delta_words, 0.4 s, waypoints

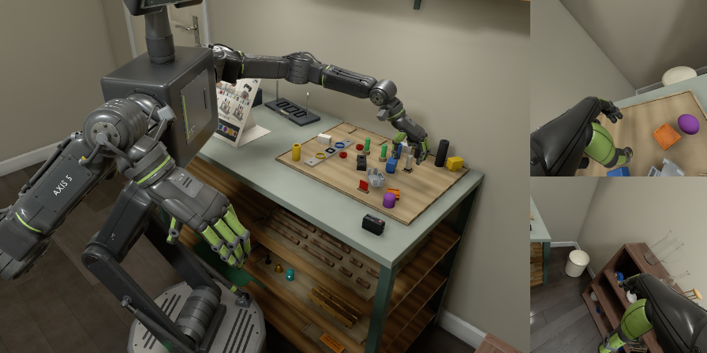R -95 443 485, 0 100 0, 96 0 -27, 96, tips 15 -12 123, 21 106 124, 4 106 125, -13 107 122, -28 104 102. L 438 681 1134, 0 100 0, -92 0 38, 54, tips 15 -13 124, 24 -81 125, 7 -81 125, -10 -40 66, -22 -39 59. Base. Camera 801, -1 55 84, 100 1 0

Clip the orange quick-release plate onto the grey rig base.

R right 1 down 1 near 1 tipaway 0 L left 2 down 65 near 33 ccw 8t500500500i500500500m500500500r500500500l500500500 B500500500
